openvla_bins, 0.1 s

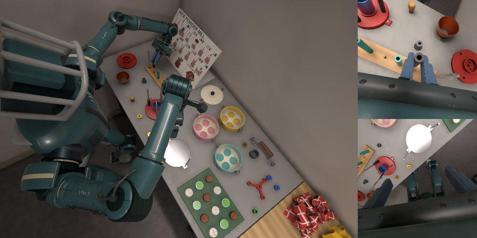R -21 5 689, -9 43 90, 4 90 -42, 110. L -152 -351 1143, -52 76 38, -75 -62 22, 15. Base. Camera 1020, 9 -43 -90

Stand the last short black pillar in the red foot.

128 128 128 128 128 128 255 130 138 113 128 132 137 0 128 128 128
